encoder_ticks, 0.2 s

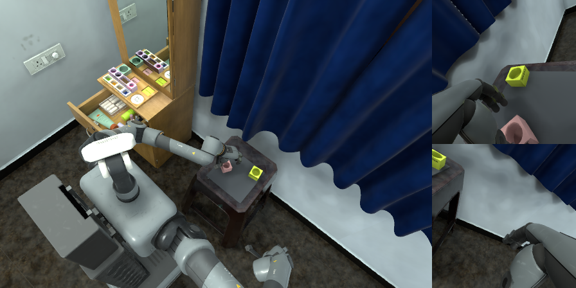R joints 38 127 -84 125 -139 13 -106, 338 -469 132, 0 0 -100, 97 -25 0, 96, tips 17 -13 122, 29 106 123, 6 107 125, -18 107 121. L joints 39 28 -60 105 22 -69 44, 543 -52 132, 2 1 -100, -86 51 -1, 67, tips 17 -5 124, 27 -89 125, 6 -88 124, -13 -40 66. Torso joints 413. Base. Camera -47 -330 1365, 43 28 -86, 68 -72 11
2480,3489,1098,3468,466,2191,847,96,17,-13,122,29,106,123,6,107,125,-18,107,121,2496,2361,1369,3240,2295,1264,2549,67,17,-5,124,27,-89,125,6,-88,124,-13,-40,66,413,0,0,2048

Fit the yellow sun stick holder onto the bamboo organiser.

2480,3489,1098,3468,467,2191,847,96,17,-13,122,29,106,124,6,107,125,-18,107,121,2542,2349,1359,3204,2353,1299,2462,68,17,-4,124,28,-89,125,6,-89,124,-13,-40,66,413,0,0,2048
